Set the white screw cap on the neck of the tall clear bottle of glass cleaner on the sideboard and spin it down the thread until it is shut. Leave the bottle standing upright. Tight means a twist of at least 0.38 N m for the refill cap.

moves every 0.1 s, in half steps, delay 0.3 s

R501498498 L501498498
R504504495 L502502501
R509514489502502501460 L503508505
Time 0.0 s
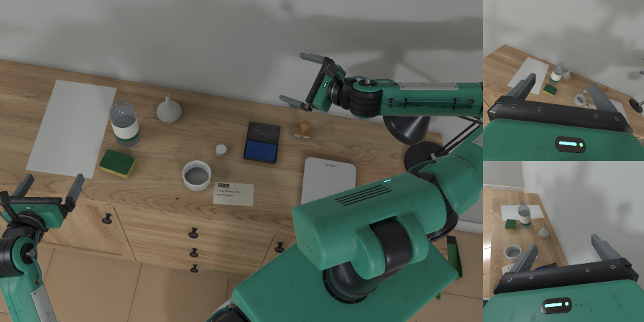C563 R554753441429543556540460582110e684715400 L417753364514536592597478494110e440786244

R517532480503504503460 L508520515502498501500
R527552473503506503460 L513532525502496504500
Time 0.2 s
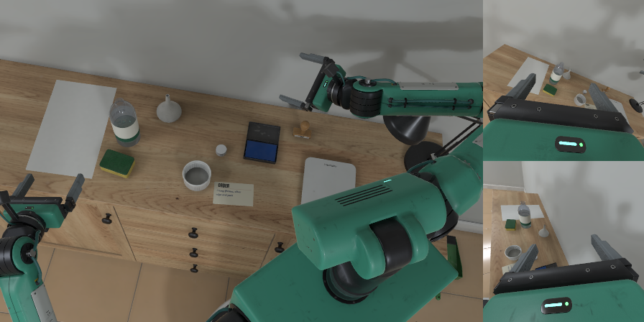C563 R554753441429543556541460582110e684715400 L417753365514536592597478494110e440786244

R536570465505508504478 L518546534503496505500
R541582456505510504500 L520554541503494505500
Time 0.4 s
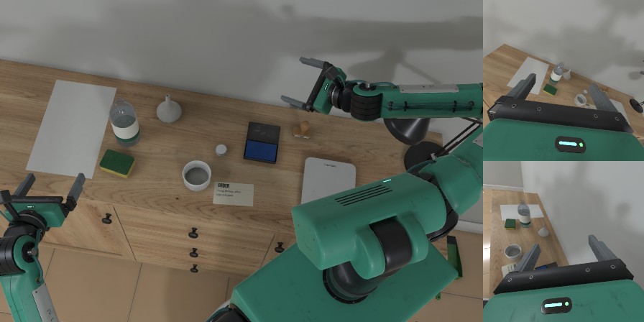C563 R555755440430542557542459581089e684714399 L418755366514536592597478494110e440786244

R539586449503510505500 L518558546503494505500
R537584442503510505500 L520560547503494505500
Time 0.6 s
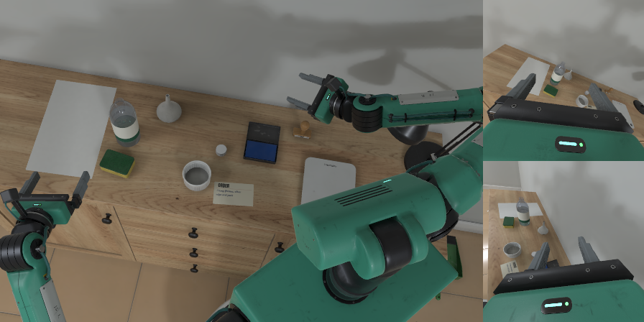C563 R558762437431541559544459580056e685712399 L419759369511536593598480496110e442788246

R533580436506512505500 L520560547502494507500
R530578430506514505500 L520560547500494506500
